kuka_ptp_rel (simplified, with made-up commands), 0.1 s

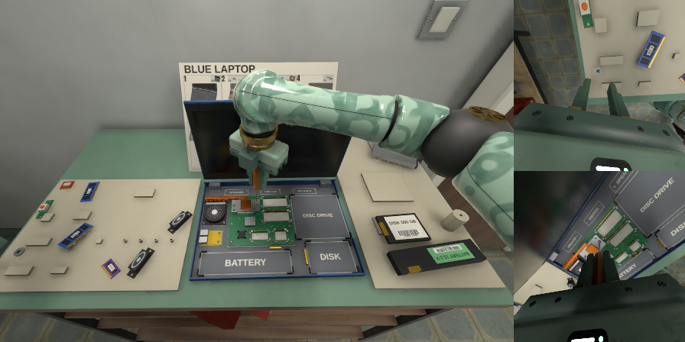R joints 90 12 -86 86 120 -112 145, 484 -7 111, -1 1 -100, -57 -82 0, 16. L joints 104 93 -107 104 116 -95 22, 363 531 82, 0 0 -100, -30 -95 0, 32. Torso joints 322. Base. Head -1 47. Camera 152 -1 507, 68 -1 -73, -1 -100 0

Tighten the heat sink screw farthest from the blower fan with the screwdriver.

R: PTP_REL {A1 -0.99, A2 -0.33, A3 1.36, A4 -0.29, A5 -0.06, A6 -1.80, A7 -10.54}
R: GRIP(10.3)
